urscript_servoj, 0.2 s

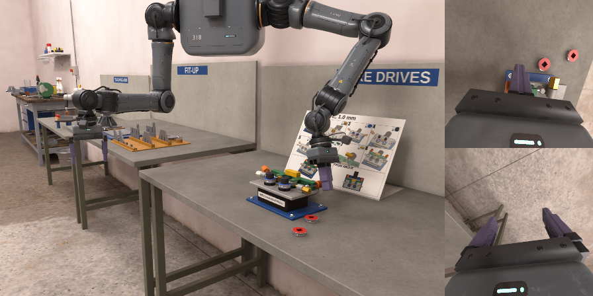R joints -2 0 17 102 10 -98 113, 407 -367 137, 4 1 -100, 65 -76 2, 94. L joints 44 74 -102 107 -19 -42 -26, 333 442 83, 32 20 -93, 77 -63 13, 0. Torso joints 632. Base. Camera 1463 452 442, -93 -29 -21, -29 96 -1
servoj([-0.0351, -0.0058, 0.2887, 1.7773, 0.1757, -1.7106, 1.9664]) # right
rq_move(0) # right
servoj([0.7711, 1.2891, -1.7738, 1.8589, -0.3354, -0.7304, -0.4610]) # left
rq_move(255) # left
set_torso([0.632])
set_base([0.000, 0.000, 0.0000])

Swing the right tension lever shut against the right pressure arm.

servoj([-0.0362, -0.0051, 0.2893, 1.7781, 0.1755, -1.7108, 1.9659]) # right
servoj([0.7629, 1.2899, -1.7781, 1.8747, -0.3232, -0.7454, -0.4624]) # left
set_base([0.000, 0.000, 0.0001])
